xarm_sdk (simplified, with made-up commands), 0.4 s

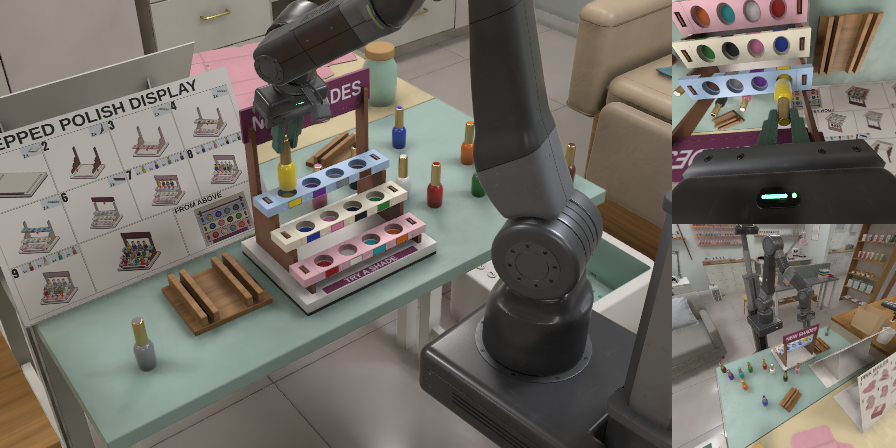R 544 57 245, 30 -4 -95, 12 99 0, 17. Base. Camera -408 765 921, 62 -53 -58, -67 -74 -3
arm.set_servo_cartesian([543.5, 57.2, 244.6, 180.0, 17.8, 173.3])
arm.set_gripper_position(132)
base.move(0.0, 0.0, 0.0)

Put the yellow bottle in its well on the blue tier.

arm.set_servo_cartesian([541.8, 60.5, 234.8, 180.0, 17.8, 173.3])
arm.set_gripper_position(101)
base.move(-0.1, -0.1, 0.0)
